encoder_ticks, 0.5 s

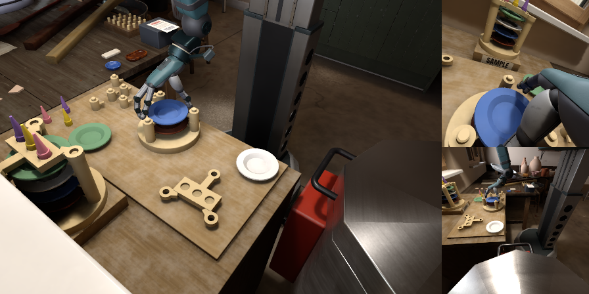R joints 7 78 118 -58 24, 480 -26 810, 16 23 -96, 90 -44 5, 96, tips 15 -21 118, 21 111 122, 4 113 122. Torso joints 835. Camera 912 448 1294, -60 -40 -70, -60 80 5
2132,2936,3386,1387,2321,96,15,-21,118,21,111,122,4,113,122,835

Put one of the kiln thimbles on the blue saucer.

2132,2848,3460,1402,2320,96,15,-20,119,21,115,119,4,114,121,835
